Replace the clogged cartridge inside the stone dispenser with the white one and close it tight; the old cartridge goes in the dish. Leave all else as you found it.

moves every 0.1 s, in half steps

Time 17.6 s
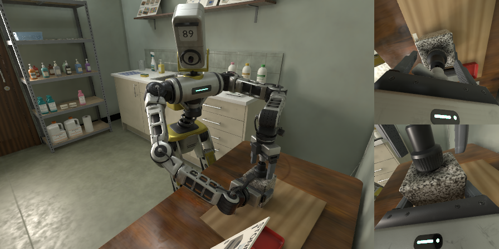C524 R571633406572524565567500426095e475598409 L569615405501600500517500401092e602559469

L500500500500612500500
L500500500502612500500
L500500500502612500500
L500500500500612502500
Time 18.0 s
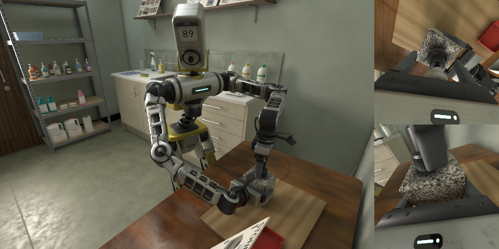C524 R571633406572524565567500426095e475598409 L570615405501600501439501421092e602558469

L500500500500612502500
L500502500500612500500
L500502498500612500500
L500500500500612500500
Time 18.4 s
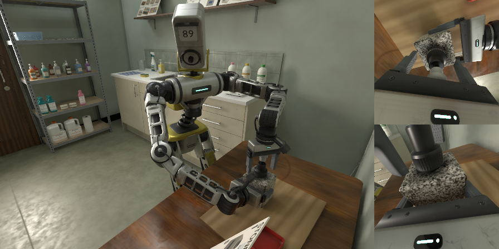C524 R571633406572524565567500426095e475598409 L569616405500600500400500491092e602558469

L500500500500612500500
L500500500500612500500
L500500500502612500500
L500500500502612500500
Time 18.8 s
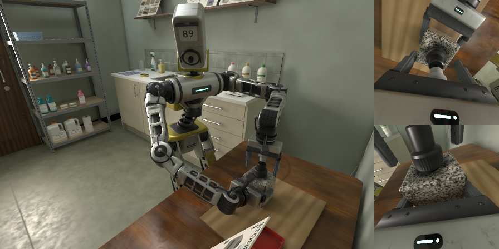C524 R571633406572524565567500426095e475598409 L569615405500600500425500567092e602558469

L500500500500612500500
L500500498500612502500
L500500498500612500500
L500500500500612500500
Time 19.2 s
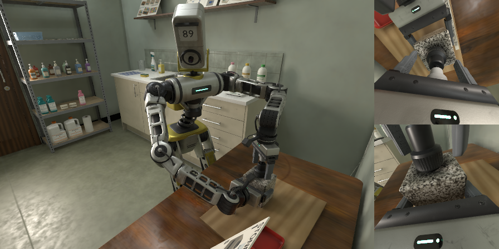C524 R571633406572524565567500426095e475598409 L569615405500600500498500600092e602557469

L500500500500612500500
L502500500502610500500
L500500500502610500500
L500500500500612500500
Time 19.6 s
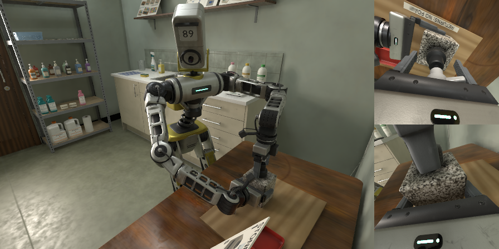C524 R571633406572524565567500426095e475598409 L569615405501600500571499570092e602557469

L500502500500612500500
L500504500500612500500
L500504500502612500500
L500504500502604500500
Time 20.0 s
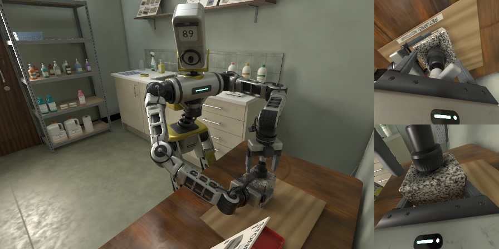C524 R571633406572524565567500426095e475598409 L569616405501600500600499495092e602557469

L500502500500566500500
L500502500500526500500
hold
hold
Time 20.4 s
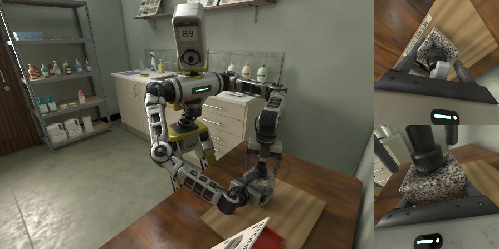C524 R571633406572524565567500426095e475598409 L570616405501600500594499466092e602557469

hold
L500500500500500500460
L500500498500500500460
L500500498500500500460
L500500500500500500460
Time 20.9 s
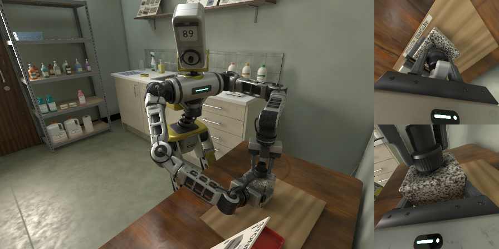C524 R571633406572524565567500426095e475598409 L570616405501600500594500466049e602557469

L500500500500500500490
L500500500500500500490
L500500500500476500490
L500500500500434500500
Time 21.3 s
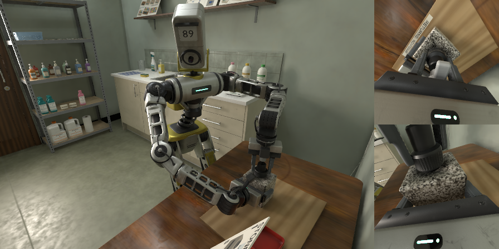C524 R571633406572524566567500426095e475598409 L570616405501600500596499472048e602557469

L500500500500404500500
L500500500498394500500
L500500500498392500500
L500500500500392500500
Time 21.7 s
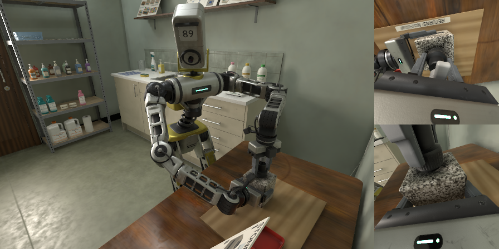C524 R571633406572524566568500426095e475598409 L569616405500600500590500544048e602558469

L500500500500394500500
L500500500500394500500
L500500500500392500500
L500500500500392500500
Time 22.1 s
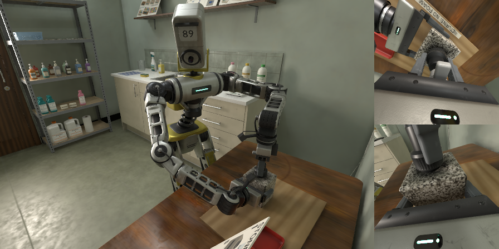C524 R571633406572524566568500426095e475598409 L569616405500600500533500595048e602558469

L502500500500392500500
L502500502500392500500
L502500502500394498500
L502500502500394498500
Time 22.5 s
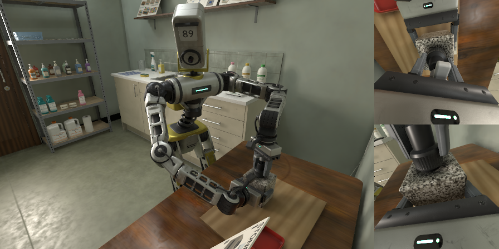C524 R571633406572524566568500426095e475598409 L569616404500600500456500590048e602558469

L502500502500392498500
L502500502500392500500
L500500502500392498500
L500500502500392498500
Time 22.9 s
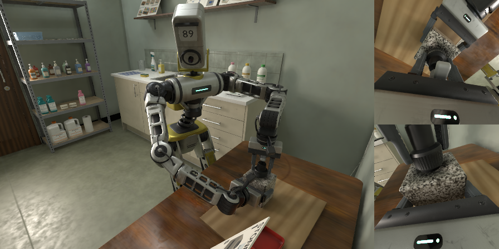C524 R571633406572524566568500426095e475598409 L569616404500600500405500532048e602559469

L500500502500394498500
L499500504500394498500
L499500504500392498500
L499500504500392498500e500492498
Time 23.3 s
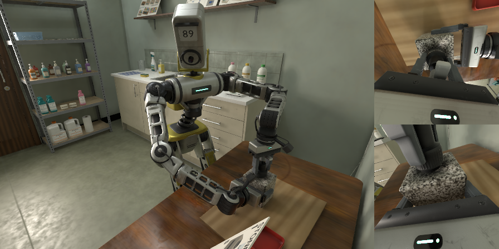C524 R571633406572524566568500426095e475598409 L570616404500600499410500456048e602559469

L499498504502394500500
L500498502502394500500
L498498502502392500500
L498496502500392500500
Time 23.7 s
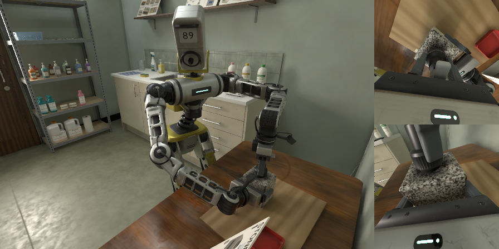C524 R571633406572524566568500426095e474599408 L570616404500600500468500405048e602558469

L498496502500394500500
L498494502502394500500
L498494502500392500500
L498494502500392500500
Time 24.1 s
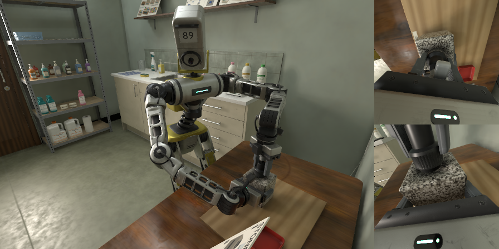C524 R571633406572524566568500426095e474599408 L570616405501600500544500410048e602558469

L498494502500416500500
L498494500500458500500
hold
hold
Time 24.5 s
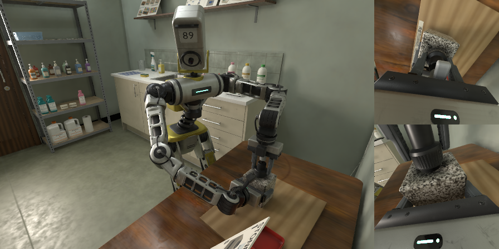C524 R571633406572524566568500426095e474599408 L570616405501600500575500434048e602559469

R500500500 L500500500500500500500
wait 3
R500500500500500500515 L500500500500500500540
L500500500500500500540
L500500500500500500533
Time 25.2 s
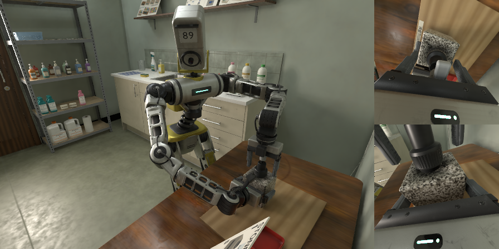C524 R571633406572524566568500426110e474599408 L570615405501600500575500434088e602559469

hold
R498500500 L500500500500502500500
R480488483 L500498500500514500500
R458474462 L498494500500532500500
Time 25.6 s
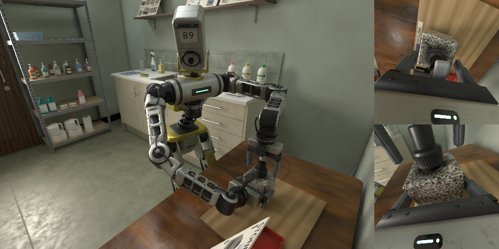C524 R568632403572524565567500426110e473598408 L570615405501600500570500428092e602559469

R452468453500502500500 L498494500500562500500
R455472460500502500494 L498498500500592502500
R460472467499508506500 L500500502500606502500
R463472471498518512492 L500502502500610500500
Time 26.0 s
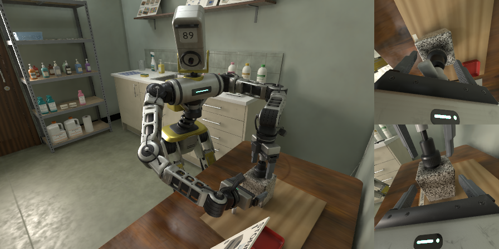C524 R559625395574527562564502423096e464595404 L569615405500600500511500401092e602558469

R465472475498526518500 L500500500500612500500
R464470479495530520492 L500500500500612500500
R464468481495532522500 L502500500500612500500
R466468485497532522492 L502500500500612500500
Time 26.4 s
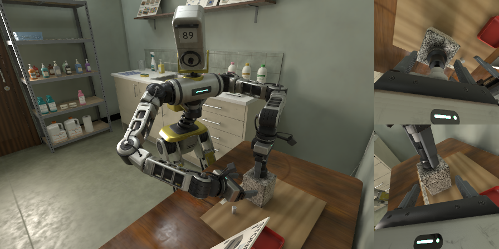C524 R551619391581540543544507411080e447589403 L569615405500600500434500425092e602558469

R469472488497532522500 L500500500500612500500
R471472488495532520492 L500500500500612500500
R469472488495532520500 L500500500500612500500
R469474488497532522492 L500500500500612500500
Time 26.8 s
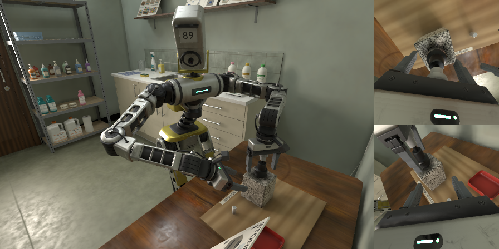C524 R545613388582554522520509403064e434578402 L569615405500600500400500497092e602558469

R469474488497532522500 L500500500500612500500
R469472488497532522492 L500500500500612500500
R467472488497532522500 L500500500500612500500
R467474488497532522492 L500500500500612500500
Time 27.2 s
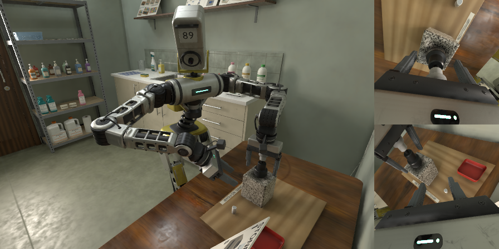C524 R538607386575566502496508400048e428568403 L569615405500600500430500571092e602558469

R467474488497532524500 L500500500502612500500
R467474488497532524492 L500500500502612500500
R467474490497534522500 L500500500500612500500
R467474490497532520500 L500500500500612500500
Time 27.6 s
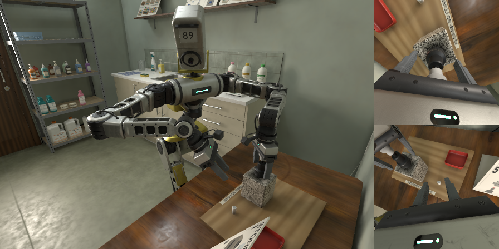C524 R531602383561577484471503404040e426562403 L569615405501600500504500600092e602558469

R477480493496522514500 L500500500500612500500
R490492497 L500500498502612500500
R498500500500502502500 L500500500502612500500
L500500500500612502500
